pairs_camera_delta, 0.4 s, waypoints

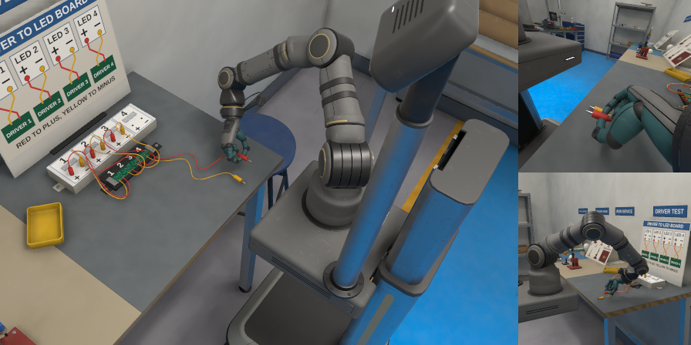R -46 -35 1407, 41 79 46, -57 61 -54, 2, tips 15 27 90, 15 48 92, 5 37 57. Base. Camera 1117, 7 -62 -78

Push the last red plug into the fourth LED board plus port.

position x=-85 y=-72 z=-37 rotation rx=+14.4 ry=-22.0 rz=+11.4 grip=-2 thumb thumb_x=+0 thumb_y=+3 thumb_z=-1 index index_x=+0 index_y=-3 index_z=-1 middle middle_x=+0 middle_y=+1 middle_z=-1 | base forward=+0 left=+0 turn_left=+0.0
